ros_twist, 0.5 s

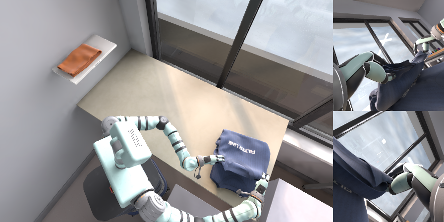R 685 -446 141, 77 21 -60, 56 22 80, 4, tips 14 32 103, 19 47 105, 3 48 105. L 550 -260 142, 73 -44 -53, -55 8 -83, 4, tips 14 -31 104, 16 -48 105, 3 -47 105. Base. Camera 205 -256 1151, 22 40 -89, 84 -55 -3

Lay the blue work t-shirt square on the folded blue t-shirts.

right_twist: {linear: {x: -0.041, y: -0.027, z: -0.046}, angular: {x: 0.00, y: 0.00, z: 0.00}}
right_gripper: {position: 0.000}
right_thumb: {thumb_x: 0.000, thumb_y: 0.000, thumb_z: 0.000}
right_index: {index_x: 0.000, index_y: 0.000, index_z: 0.000}
right_middle: {middle_x: 0.000, middle_y: 0.000, middle_z: 0.000}
left_twist: {linear: {x: -0.042, y: -0.031, z: -0.046}, angular: {x: 0.00, y: 0.00, z: 0.00}}
left_gripper: {position: 0.000}
left_thumb: {thumb_x: 0.000, thumb_y: 0.000, thumb_z: 0.000}
left_index: {index_x: 0.000, index_y: 0.000, index_z: 0.000}
left_middle: {middle_x: 0.000, middle_y: 0.000, middle_z: 0.000}
cmd_vel: {linear: {x: 0.000, y: 0.000}, angular: {z: 0.000}}
